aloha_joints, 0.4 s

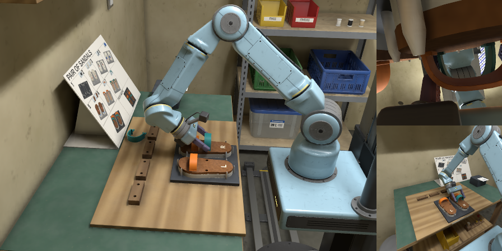R joints 15 44 25 107 -38 99 -13, 408 28 62, -77 0 -64, -1 -100 1, 66. Torso joints 508. Camera 412 987 718, 5 -86 -52, -100 -6 2
[0.260, 0.764, 0.444, 1.875, -0.669, 1.734, -0.223, 0.91, 0.508]

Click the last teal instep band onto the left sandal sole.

[0.254, 0.767, 0.445, 1.873, -0.664, 1.730, -0.216, 0.91, 0.508]
